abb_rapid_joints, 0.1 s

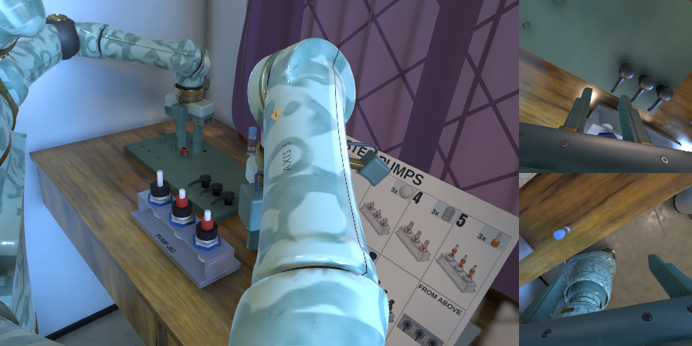R joints 125 53 -82 116 -117 134 -163, 441 -233 283, 0 0 -100, 0 -100 0, 110. L joints 122 68 -109 103 128 -103 102, 507 381 131, 0 -1 -100, 58 -81 1, 36. Torso joints 199. Base. Camera 259 -546 614, 37 78 -50, 92 -39 8
T_ROB_R: MoveAbsJ [125.5,53.3,-82.2,116.0,-117.4,134.1,-163.1], vmax, fine, tool0;
T_ROB_R: g_MoveTo 110.0;
T_ROB_L: MoveAbsJ [122.4,67.7,-109.5,102.9,128.4,-102.9,101.6], vmax, fine, tool0;
T_ROB_L: g_MoveTo 35.9;
Set_torso [198.8];
Set_base [0.0,0.0,0.0];

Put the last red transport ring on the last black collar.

T_ROB_R: MoveAbsJ [125.5,53.3,-82.3,116.0,-117.4,134.1,-163.1], vmax, fine, tool0;
T_ROB_L: MoveAbsJ [119.3,70.3,-109.5,94.0,125.2,-100.1,100.6], vmax, fine, tool0;
Set_base [-0.1,-0.2,0.0];
